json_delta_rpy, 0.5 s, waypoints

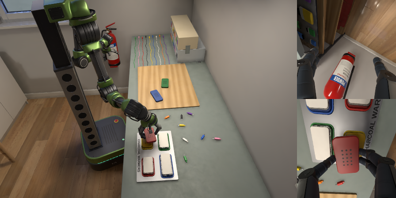R 246 -682 932, 1 1 -100, -98 19 0, 50, tips 0 -32 144, 12 35 146, -12 35 146. L 282 427 865, 33 34 -88, -94 6 -33, 126, tips 0 75 145, 12 -74 147, -12 -74 147. Base. Camera 21 -1331 1813, 25 70 -67, 92 -38 -6

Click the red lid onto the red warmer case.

{"right": {"position": {"x": -49.6, "y": -125.2, "z": -12.5}, "rotation": {"roll": -0.9, "pitch": 0.4, "yaw": -8.7}, "grip": 0.28, "thumb": {"thumb_x": 0.0, "thumb_y": 31.8, "thumb_z": -12.0}, "index": {"index_x": 0.0, "index_y": -29.0, "index_z": -8.0}, "middle": {"middle_x": 0.0, "middle_y": -29.0, "middle_z": -8.0}}, "left": {"position": {"x": -0.1, "y": 0.3, "z": -0.1}}, "base": {"forward": 0.1, "left": 0.3, "turn_left": 0.0}}
